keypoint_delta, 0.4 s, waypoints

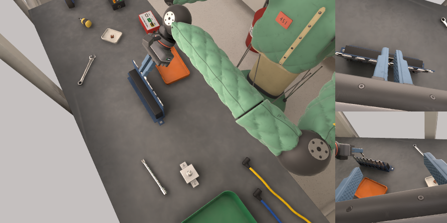R -150 462 774, -43 35 -83, -87 9 48, 110. L -117 605 420, -59 73 -35, -51 0 86, 11. Camera 775, -5 92 39, 100 5 0

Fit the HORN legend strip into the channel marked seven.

R501500500500499500500499500 L460511568512502481501499499
